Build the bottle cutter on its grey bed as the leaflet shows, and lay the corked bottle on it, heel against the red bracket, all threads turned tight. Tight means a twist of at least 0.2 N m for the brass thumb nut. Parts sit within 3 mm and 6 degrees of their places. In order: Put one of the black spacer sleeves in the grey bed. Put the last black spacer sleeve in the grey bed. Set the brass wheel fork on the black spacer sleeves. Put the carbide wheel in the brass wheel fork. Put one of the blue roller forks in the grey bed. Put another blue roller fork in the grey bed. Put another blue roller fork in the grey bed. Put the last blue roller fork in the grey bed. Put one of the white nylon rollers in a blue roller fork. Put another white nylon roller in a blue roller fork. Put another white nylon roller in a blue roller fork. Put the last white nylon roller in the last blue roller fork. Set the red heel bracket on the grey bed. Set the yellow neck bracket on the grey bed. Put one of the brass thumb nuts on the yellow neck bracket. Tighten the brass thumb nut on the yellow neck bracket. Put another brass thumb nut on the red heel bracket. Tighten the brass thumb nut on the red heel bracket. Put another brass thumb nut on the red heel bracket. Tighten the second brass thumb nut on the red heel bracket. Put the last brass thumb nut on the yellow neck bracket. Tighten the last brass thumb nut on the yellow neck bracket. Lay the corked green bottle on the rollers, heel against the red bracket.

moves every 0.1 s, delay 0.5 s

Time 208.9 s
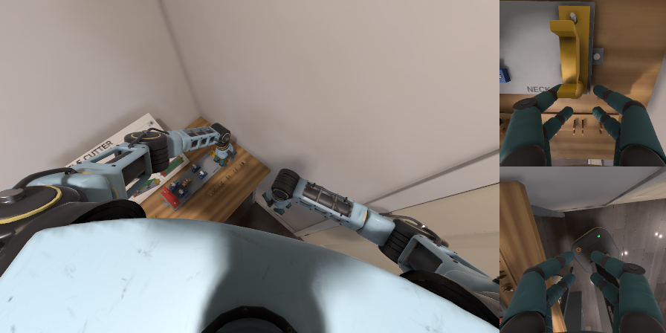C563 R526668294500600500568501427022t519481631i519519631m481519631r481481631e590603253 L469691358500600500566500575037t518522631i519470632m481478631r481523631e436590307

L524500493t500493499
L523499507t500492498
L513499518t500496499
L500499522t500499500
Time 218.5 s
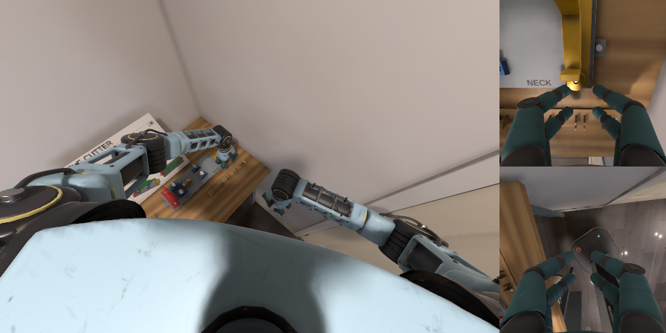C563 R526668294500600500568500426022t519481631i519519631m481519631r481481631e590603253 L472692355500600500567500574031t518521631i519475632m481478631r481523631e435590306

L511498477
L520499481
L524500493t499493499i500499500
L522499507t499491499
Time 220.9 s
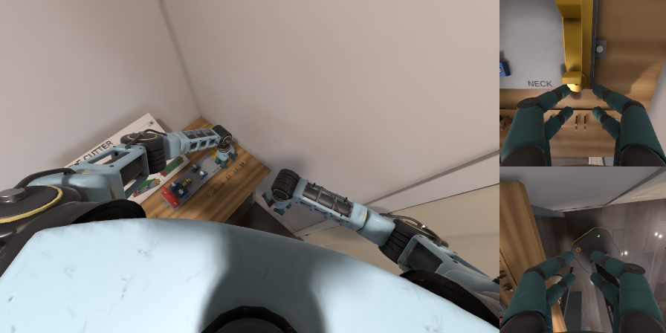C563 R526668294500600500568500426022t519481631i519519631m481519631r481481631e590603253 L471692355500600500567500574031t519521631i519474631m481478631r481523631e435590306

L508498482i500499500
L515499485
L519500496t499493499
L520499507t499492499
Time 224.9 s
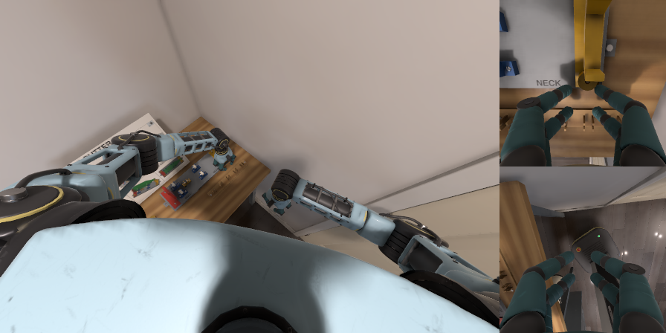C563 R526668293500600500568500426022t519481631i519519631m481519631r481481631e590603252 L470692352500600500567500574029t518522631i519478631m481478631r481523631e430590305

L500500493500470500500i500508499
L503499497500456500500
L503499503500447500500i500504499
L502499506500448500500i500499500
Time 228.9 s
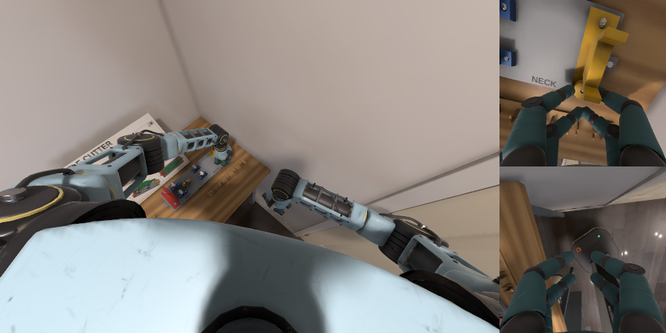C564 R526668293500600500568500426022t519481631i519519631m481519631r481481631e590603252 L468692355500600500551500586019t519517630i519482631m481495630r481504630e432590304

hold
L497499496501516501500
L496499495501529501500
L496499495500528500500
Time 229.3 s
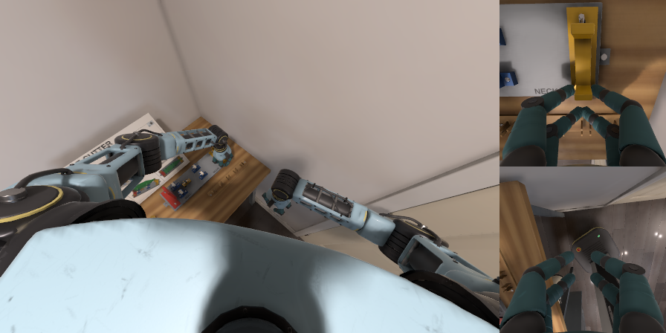C564 R526668293500600500568500426022t519481631i519519631m481519631r481481631e590603252 L468692354500600500569500573019t519517630i519482631m481495630r481504630e431590305

L497499496500518500500
hold
L501498495
hold
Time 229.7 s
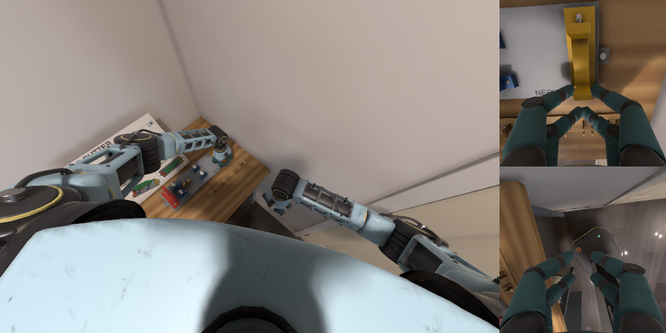C564 R526668293500600500568500426022t519481631i519519631m481519631r481481631e590603252 L467692353500600500574500567019t519517630i519482631m481495630r481504630e431590304

hold
hold
L499498494500516500500t499477490i501533481
L497498494500529500500i501533481
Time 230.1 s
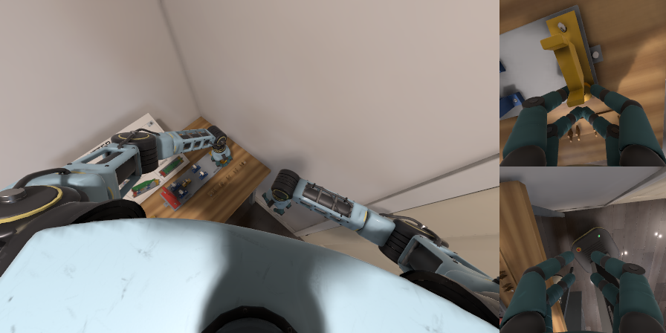C564 R526668293500600500568500426022t519481631i519519631m481519631r481481631e590603251 L466692353500600501586500551018t519517630i519483630m481495630r481504630e430589304

L497499494499528500500i501533481
L499499494499518500500i502532481
Li502530482
Li502530482
Li502530482
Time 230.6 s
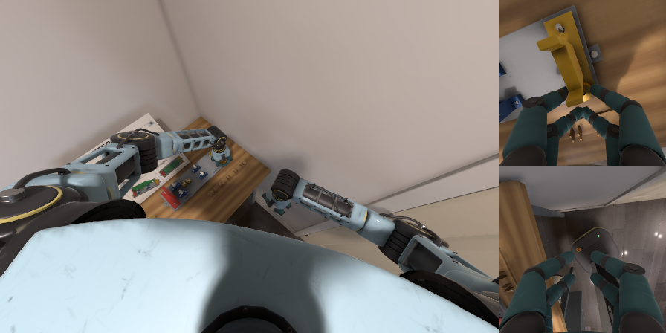C564 R526668293500600500568500426022t519481631i519519631m481519631r481481631e590603251 L466691353500600501590500544018t520517630i519483630m481495630r481504630e429589304

Li502530482
Lt499488496i501516493m500517491r500483491
Lt499500500i500499500m500501500r500501500
Lt500502500i500498500m500498500r500502500
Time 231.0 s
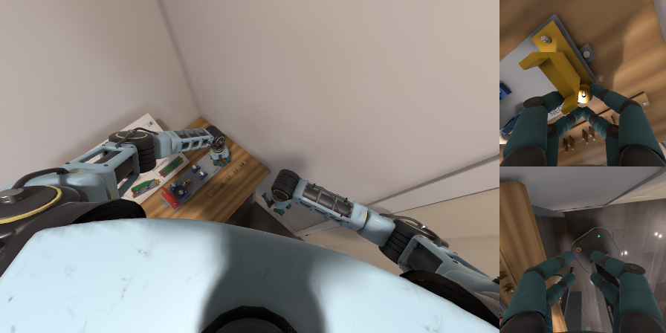C564 R526668293500600500568500426022t519481631i519519631m481519631r481481631e591603251 L465691353500600500597500525015t520517630i519485630m481495630r481504630e429588304

Lt500503500i500497500m500496500r500504500
L501499496t499509500i500491500m500485500r500514500
Lt499510500i500489500m500484500r500517500
Lt498507500i500493500m500487500
Lt499499500i500499500m500493500r500508500
R497500500 L500497499t499496500
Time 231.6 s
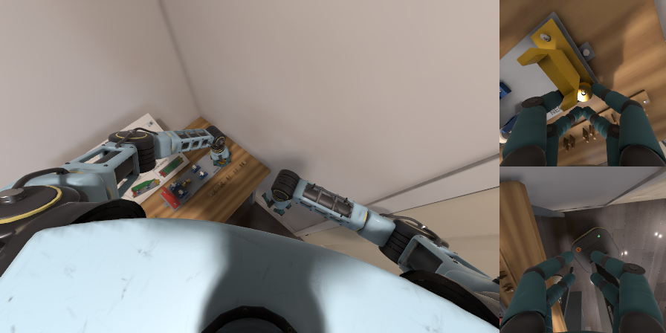C564 R526668293500600500568500426022t519481631i519519631m481519631r481481631e590603251 L465691353500600500597500524021t520520631i519482630m481493631r481507631e428588304

R491500501 L501493498
R481499504 L504486497m500499500
R469499507 L511478495
R459499510 L522468491
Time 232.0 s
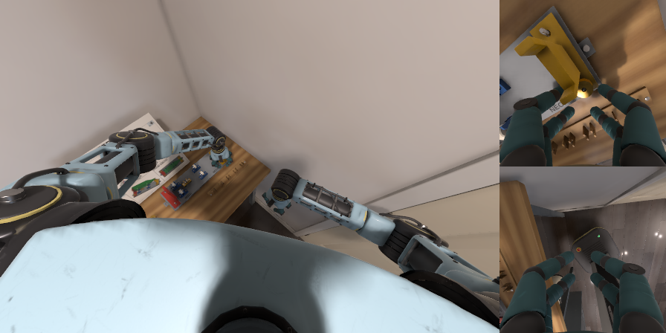C563 R526668294500600500568500427022t519481631i519519631m481519631r481481631e590603252 L465691353500600500597500524040t519529631i519473631m481479631r481521631e428589305

R453499511 L535460486e494483510
R457499511 L544456483
R466499508 L548457481
R478499505 L544463482
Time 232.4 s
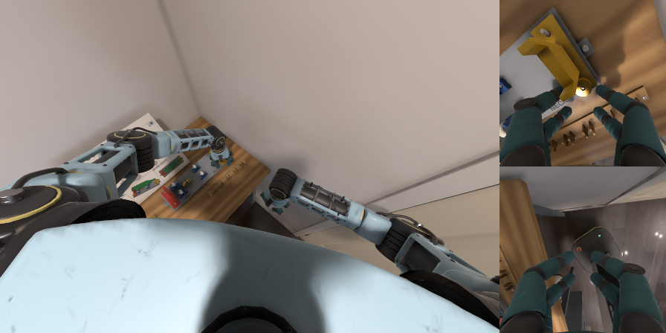C563 R524668294500600500568500426022t519481631i519519631m481519631r481481631e588603254 L466690352500600500597500524035t518526631i519474631m481476631r481524631e427588305

R489499501 L536472485
R496499500 L525481489
R499499499
hold
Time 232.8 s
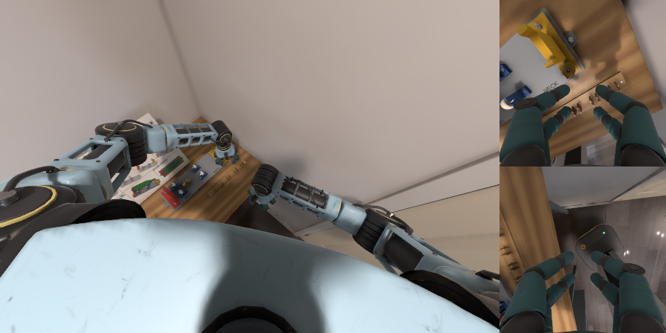C564 R510668298500600500568500426022t519481631i519519631m481519631r481481631e576605259 L475678349500600501597500524035t518525631i519474631m481475631r481524631e425583308

hold
hold
hold
L501499499
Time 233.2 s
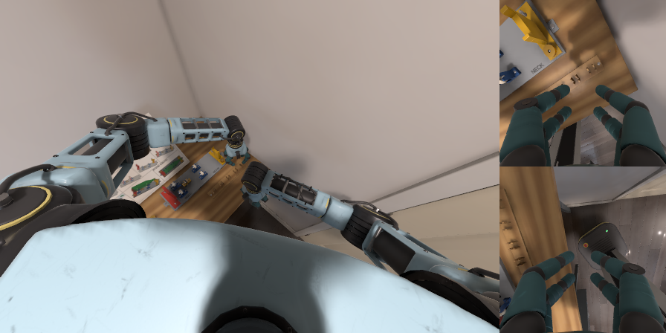C563 R505668300500600500568500427022t519481631i519519631m481519631r481481631e571605262 L487668344500600501597500524035t518525631i519474631m481475631r481525631e427580310

L502499499
L502498499
R501500499
hold
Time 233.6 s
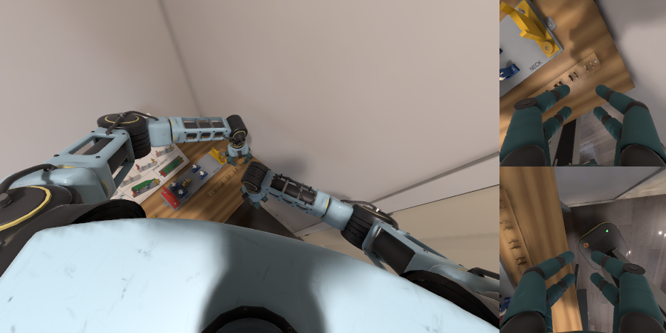C563 R504668300500600500568500426022t519481631i519519631m481519631r481481631e571605262 L489667344500600500597500524035t518525631i519474631m481475631r481525631e428580311

hold
B500500501
B503503508
B507508522
B511514538
B515519552
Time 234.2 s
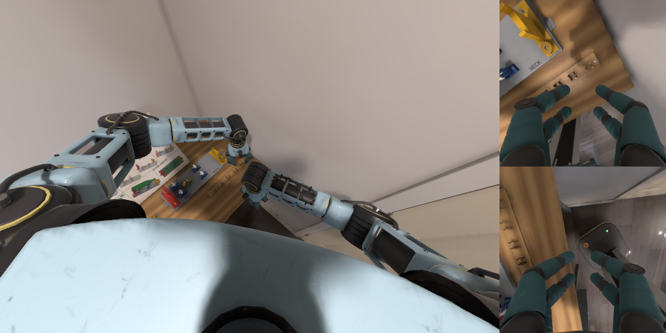C563 R505668300500600500568500427022t519481631i519519631m481519631r481481631e571605262 L489667344500600500597500524035t518525631i519474631m481475631r481525631e428580311

B518524562
B520526569
B521527571
R500499497 B520525569
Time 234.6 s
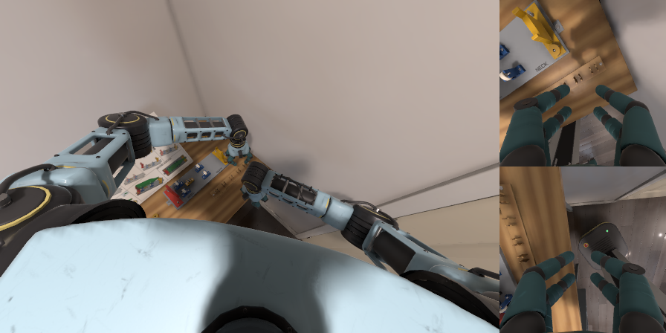C563 R504668300499600501568501427022t519481631i519519631m481519631r481481631e570605261 L488667345499600500597501524035t518525631i519474631m481475631r481525631e428580312

B518523562
B515519553
B512515540
B507509524
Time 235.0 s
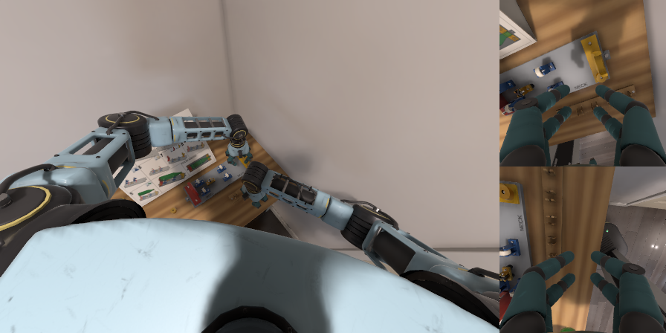C564 R505668299500600500568500427022t519481631i519519631m481519631r481481631e573605258 L489667344500600500597500524035t518525631i519474631m481475631r481525631e431580311

hold
hold
hold
hold
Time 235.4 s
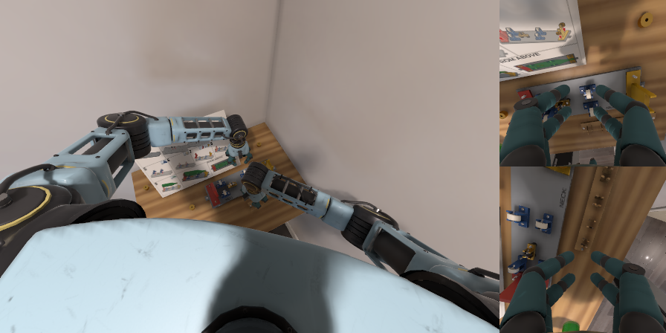C564 R505668299500600500568500426022t519481631i519519631m481519631r481481631e573605259 L489667343500600500597500524035t518525631i519474631m481475631r481525631e430580310

hold
L494500495500502500500t500502500i500499501m500498500r500503500
L488500488500505500500
L478499477500509500500r500502500
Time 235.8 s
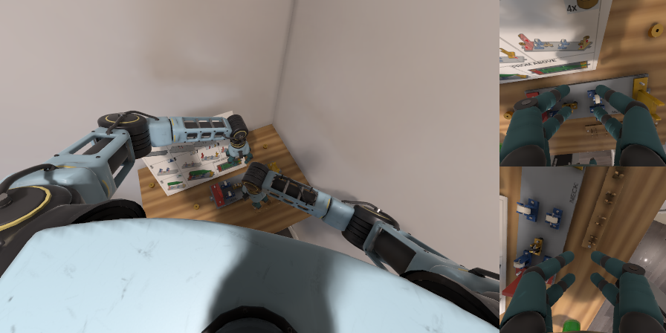C564 R505668299500600500568500426022t519481631i519519631m481519631r481481631e571605261 L489667344500600500597500524035t518525631i519474631m481475631r481525631e428580311

L468499467500514500500
L457499457500518500500
L450500449499521500500
L445500445499523500500
